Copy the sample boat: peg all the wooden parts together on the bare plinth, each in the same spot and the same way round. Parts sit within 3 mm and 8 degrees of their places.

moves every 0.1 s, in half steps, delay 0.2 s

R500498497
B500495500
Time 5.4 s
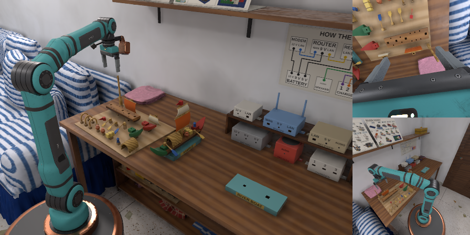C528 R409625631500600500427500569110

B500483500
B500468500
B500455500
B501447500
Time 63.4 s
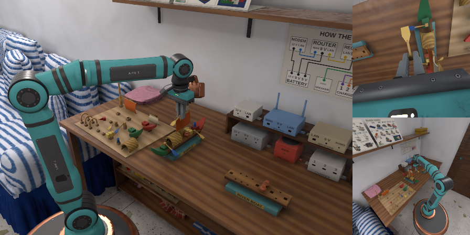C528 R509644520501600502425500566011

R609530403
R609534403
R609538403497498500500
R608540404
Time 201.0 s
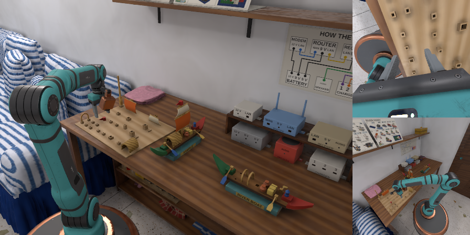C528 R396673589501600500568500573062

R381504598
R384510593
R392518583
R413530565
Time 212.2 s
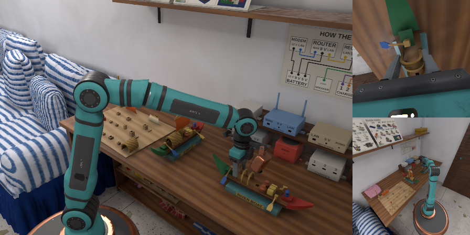C528 R563683479501600500566499576049

hold
hold
hold
R497502500
R497508500
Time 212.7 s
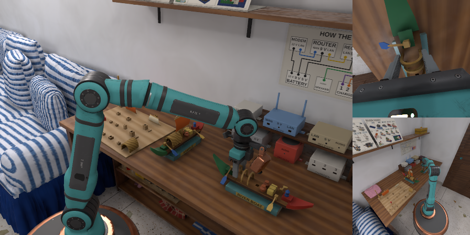C528 R563684479501600500565499576049

R497512500
R497512500
R497508500
hold
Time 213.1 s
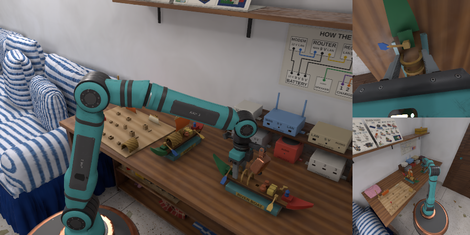C528 R563686479501600500566499575049

hold
R497502500500500500510
R497502500500500500509
hold
hold
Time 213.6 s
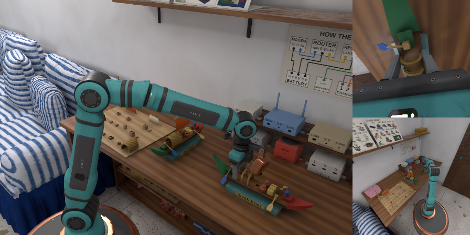C528 R563686479501600499566500575059

hold
hold
hold
hold
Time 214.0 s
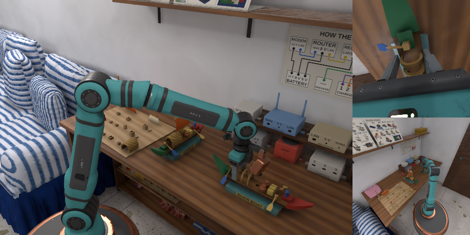C528 R563686479501600499566500575058

R497480500
R497460500
R497440500
R496428501500498500500
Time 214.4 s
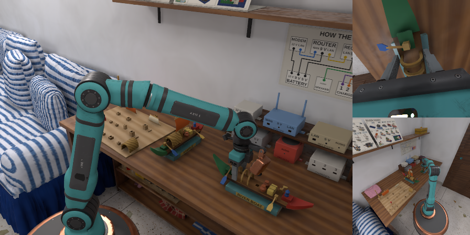C528 R563685479501600499566500575058

R484426506500494500500
R466432516500486500500
R433438529500476500500
R405446539500466500500
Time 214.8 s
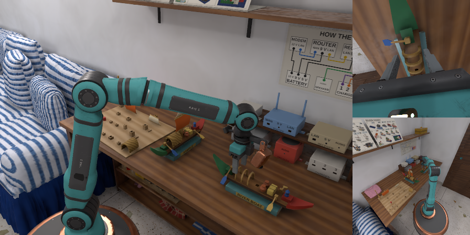C528 R562675479501600499564500577058

R382452543502458499500
R372456543503454501511
R367456539501454502500
R365456535501454502500
